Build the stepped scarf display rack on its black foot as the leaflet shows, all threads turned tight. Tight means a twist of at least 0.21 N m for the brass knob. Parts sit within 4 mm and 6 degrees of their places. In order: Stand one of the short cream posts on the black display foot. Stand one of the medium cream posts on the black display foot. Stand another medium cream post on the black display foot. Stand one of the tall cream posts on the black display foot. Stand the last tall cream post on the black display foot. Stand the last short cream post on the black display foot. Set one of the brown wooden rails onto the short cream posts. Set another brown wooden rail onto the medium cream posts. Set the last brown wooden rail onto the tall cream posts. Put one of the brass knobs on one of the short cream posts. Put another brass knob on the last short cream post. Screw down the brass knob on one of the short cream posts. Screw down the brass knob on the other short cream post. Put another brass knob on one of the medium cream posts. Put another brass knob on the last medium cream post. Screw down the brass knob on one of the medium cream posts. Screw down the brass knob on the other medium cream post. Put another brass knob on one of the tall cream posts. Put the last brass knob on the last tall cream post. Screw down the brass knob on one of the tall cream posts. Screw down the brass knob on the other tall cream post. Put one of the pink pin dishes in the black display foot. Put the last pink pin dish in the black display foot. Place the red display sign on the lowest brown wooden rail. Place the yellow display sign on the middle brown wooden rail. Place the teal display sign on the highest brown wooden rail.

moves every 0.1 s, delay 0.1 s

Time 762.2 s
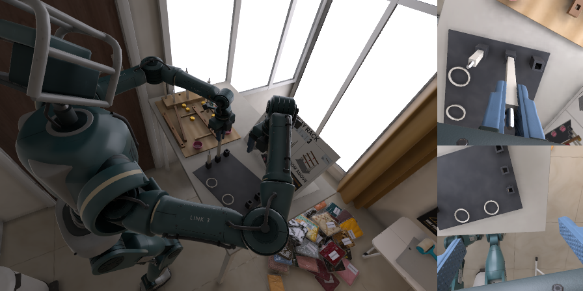C548 R547638359500600499563499422110e530605290 L516675418501600499575500566011e446612446

L500521500
L500520500
L500514500
L500506500
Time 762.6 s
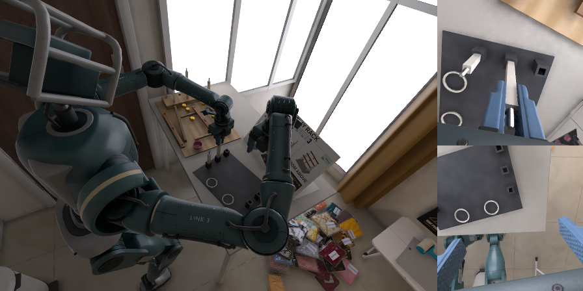C548 R547638359500600499563499422110e530605290 L516683418501600499575500566011e446616446

hold
hold
L500500500
L500500500500500501519
hold
